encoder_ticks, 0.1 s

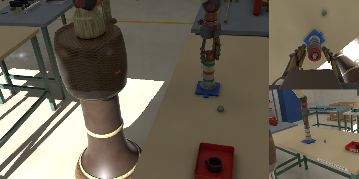R joints -28 31 29 81 0 38 47, 587 293 193, 0 0 -100, -32 -95 0, 67. Torso joints 426. Base. Camera 1309 -980 978, -59 59 -55, 74 66 -9
1732,2405,2376,2973,2045,2480,2581,67,426,0,0,2048

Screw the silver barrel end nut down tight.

1732,2405,2377,2972,2046,2481,2279,47,426,0,0,2048
